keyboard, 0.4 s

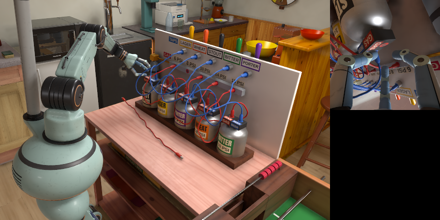R -94 600 1609, 83 56 3, 44 -67 60, 34, tips 0 -25 147, 22 12 147, -21 12 147. Base. Camera 844, 1 47 88, 100 -3 0

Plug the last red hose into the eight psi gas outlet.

> a35 r35 s57 k8 q4 j5 z2
